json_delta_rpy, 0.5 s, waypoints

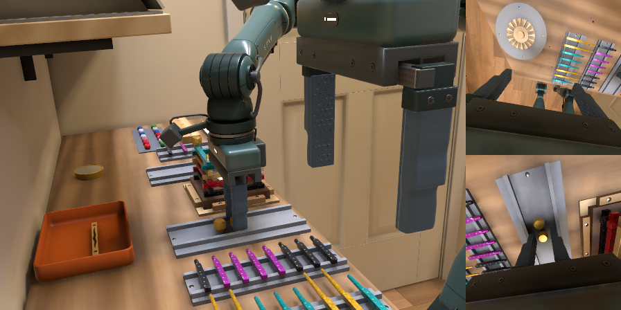R 534 -124 18, 0 0 -100, 0 -100 0, 27. L 532 207 201, 0 0 -100, 0 -100 0, 110. Base. Camera 695 470 322, -25 -91 -32, -96 28 -6

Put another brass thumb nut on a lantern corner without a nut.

{"right": {"position": {"x": 0.0, "y": -0.2, "z": 12.0}, "rotation": {"roll": 0.4, "pitch": -0.2, "yaw": 0.0}, "grip": 0.08}, "left": {"position": {"x": 0.0, "y": -0.1, "z": 0.0}}}
